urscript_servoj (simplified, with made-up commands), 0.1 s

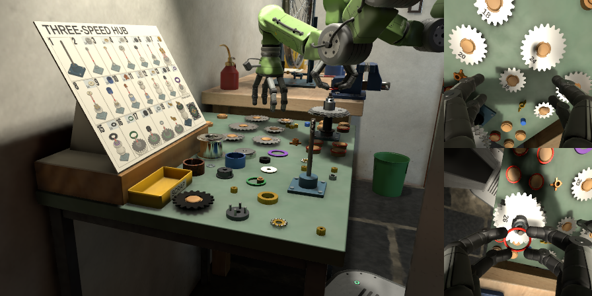R joints -47 -45 63 96 116 152 125, 257 -9 948, 0 -1 -100, 78 63 0, 25, tips 18 -21 130, 18 19 130, -18 16 130, -18 -17 130. L joints -20 -15 45 77 127 139 -60, 430 70 892, -1 0 -100, 89 -45 -1, 106, tips 19 61 147, 18 -61 146, -18 -61 147, -18 61 146. Torso joints 790. Base. Camera -244 1046 1111, 64 -71 -30, -74 -67 1
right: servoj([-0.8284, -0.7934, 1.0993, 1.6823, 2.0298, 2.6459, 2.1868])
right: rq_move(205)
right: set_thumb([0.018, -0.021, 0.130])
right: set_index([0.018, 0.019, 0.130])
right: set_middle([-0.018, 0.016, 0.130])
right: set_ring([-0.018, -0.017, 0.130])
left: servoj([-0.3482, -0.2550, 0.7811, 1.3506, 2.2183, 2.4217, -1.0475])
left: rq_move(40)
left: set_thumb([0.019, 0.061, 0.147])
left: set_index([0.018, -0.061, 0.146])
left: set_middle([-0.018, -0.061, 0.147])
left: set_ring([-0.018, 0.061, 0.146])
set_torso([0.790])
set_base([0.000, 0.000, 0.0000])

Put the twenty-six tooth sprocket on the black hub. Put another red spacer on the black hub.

right: servoj([-0.8378, -0.7543, 1.0506, 1.6681, 2.0921, 2.5767, 2.2553])
right: rq_move(236)
right: set_thumb([0.018, -0.017, 0.128])
right: set_index([0.018, 0.012, 0.127])
right: set_middle([-0.018, 0.015, 0.130])
right: set_ring([-0.018, -0.014, 0.129])
left: servoj([-0.2745, -0.1464, 0.7543, 1.1840, 2.3401, 2.2419, -1.0339])
left: rq_move(39)
left: set_thumb([0.019, 0.062, 0.146])
left: set_index([0.018, -0.062, 0.147])
left: set_middle([-0.018, -0.062, 0.147])
set_torso([0.787])
set_base([0.000, 0.000, 0.0004])
